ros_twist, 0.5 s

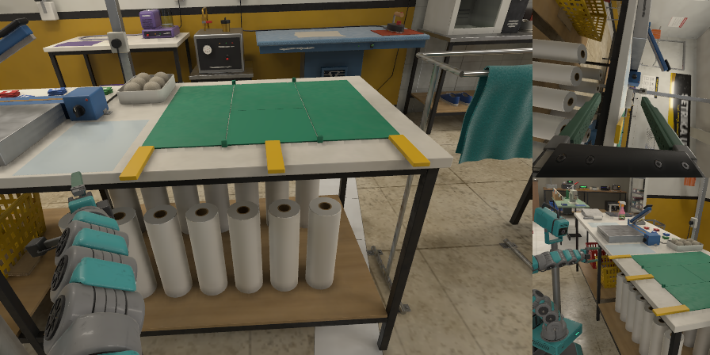R 174 320 868, 27 95 -13, 2 13 99, 75. Camera 27 -354 1244, 62 59 -52, 68 -74 -3

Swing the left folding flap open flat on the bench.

twist: {linear: {x: -0.012, y: -0.002, z: 0.000}, angular: {x: 0.00, y: 0.00, z: 0.03}}
gripper: {position: 0.080}
